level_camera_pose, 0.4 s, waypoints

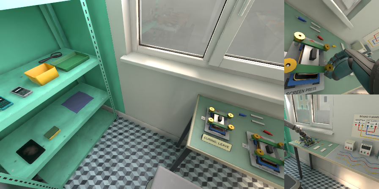R 605 532 131, 0 100 0, 89 0 46, 18, tips 12 23 104, 18 54 105, 3 53 105. Base. Head 26 45. Camera 593, 0 71 70, 100 0 0
R651633283500600500589500546018t500500500i500500500m500500500 B500500500 E500500

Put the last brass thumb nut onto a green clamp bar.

R651633283499600500599501487004t502513497i500494498m501492497 E499500
